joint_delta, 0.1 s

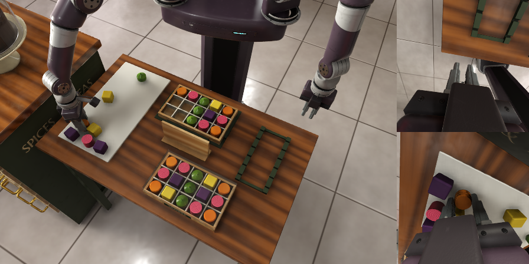R joints 30 66 17 65 0 32 39, 476 -428 41, 0 0 -100, -94 -35 0, 38. L joints 36 13 59 97 1 10 -52, 291 353 113, 1 0 -100, -26 -97 0, 16. Torso joints 782. Base. Camera 952 122 939, -51 -12 -85, -24 97 0

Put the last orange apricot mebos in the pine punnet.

R500458502528501511500497 L501500500500500500499500 B500500500
